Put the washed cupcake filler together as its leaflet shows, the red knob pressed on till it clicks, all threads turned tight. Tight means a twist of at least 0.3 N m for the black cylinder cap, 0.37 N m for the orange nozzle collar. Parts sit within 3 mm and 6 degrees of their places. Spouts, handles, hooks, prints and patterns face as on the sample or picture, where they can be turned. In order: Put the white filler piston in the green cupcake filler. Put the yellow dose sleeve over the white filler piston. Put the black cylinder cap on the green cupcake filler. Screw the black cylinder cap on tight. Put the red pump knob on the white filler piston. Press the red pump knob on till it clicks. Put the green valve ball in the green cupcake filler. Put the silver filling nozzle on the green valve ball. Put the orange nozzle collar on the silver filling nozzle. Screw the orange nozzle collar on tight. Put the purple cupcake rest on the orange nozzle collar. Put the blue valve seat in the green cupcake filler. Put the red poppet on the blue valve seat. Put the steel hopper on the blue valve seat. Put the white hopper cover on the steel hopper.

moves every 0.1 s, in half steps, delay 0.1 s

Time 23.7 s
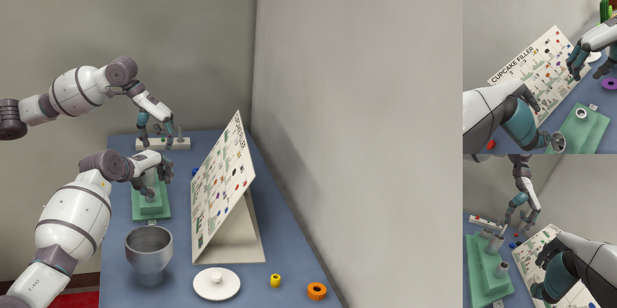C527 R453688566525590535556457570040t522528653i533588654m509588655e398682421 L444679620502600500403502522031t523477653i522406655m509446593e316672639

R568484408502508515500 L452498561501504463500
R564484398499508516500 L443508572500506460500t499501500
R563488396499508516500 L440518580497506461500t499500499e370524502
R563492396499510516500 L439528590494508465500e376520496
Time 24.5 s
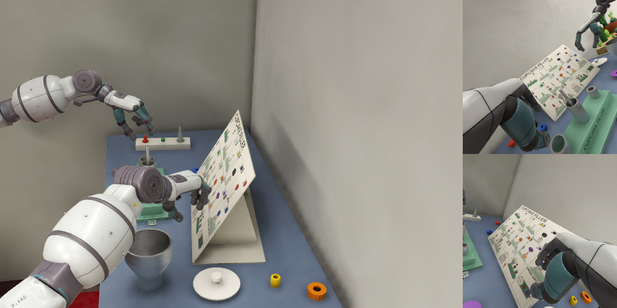C527 R480684524508594533573472562040t522528653i533588654m509588655e400664393 L423687652543590489414544527032t521478653i522406655m509446593e275678640

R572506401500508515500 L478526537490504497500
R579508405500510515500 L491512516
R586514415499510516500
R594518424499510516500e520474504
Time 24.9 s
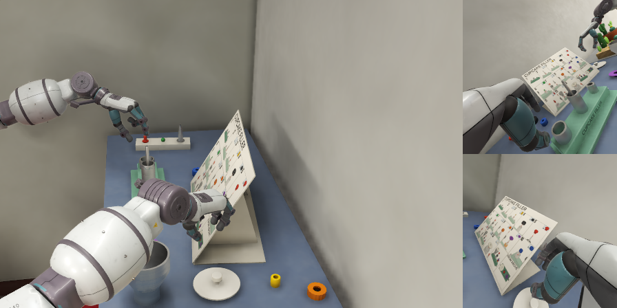C527 R494686507501594533579479558040t522528653i533588654m509588655e400657387 L421689655543589486415546527032t521478653i522406655m509446593e273679639

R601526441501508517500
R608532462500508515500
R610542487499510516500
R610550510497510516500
